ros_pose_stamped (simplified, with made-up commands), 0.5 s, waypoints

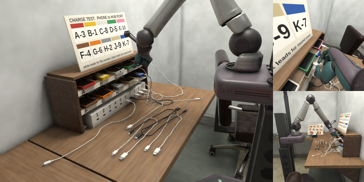R 564 -41 191, 49 -3 -87, -5 -100 0, 2, tips 18 34 106, 19 57 108, 7 45 64, -10 43 57, -21 41 52. Base. Camera 111 922 479, 40 -84 -37, -91 -41 -5
pose: {position: {x: 0.5637, y: -0.0411, z: 0.1907}, orientation: {x: 0.967, y: -0.025, z: 0.253, w: 0.009}}
gripper: {position: 0.0020}
thumb: {thumb_x: 0.0177, thumb_y: 0.0341, thumb_z: 0.1062}
index: {index_x: 0.0187, index_y: 0.0572, index_z: 0.1083}
middle: {middle_x: 0.0065, middle_y: 0.0449, middle_z: 0.0641}
ring: {ring_x: -0.0103, ring_y: 0.0431, ring_z: 0.0572}
little: {little_x: -0.0214, little_y: 0.0409, little_z: 0.0520}
base: {forward: 0.0000, left: 0.0000, turn_left: 0.000}

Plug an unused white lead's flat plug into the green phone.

pose: {position: {x: 0.5620, y: -0.0360, z: 0.1915}, orientation: {x: 0.959, y: -0.130, z: 0.249, w: 0.036}}
gripper: {position: 0.0000}
thumb: {thumb_x: 0.0182, thumb_y: 0.0383, thumb_z: 0.1043}
index: {index_x: 0.0194, index_y: 0.0532, index_z: 0.1063}
middle: {middle_x: 0.0067, middle_y: 0.0449, middle_z: 0.0635}
ring: {ring_x: -0.0104, ring_y: 0.0432, ring_z: 0.0570}
little: {little_x: -0.0209, little_y: 0.0408, little_z: 0.0522}
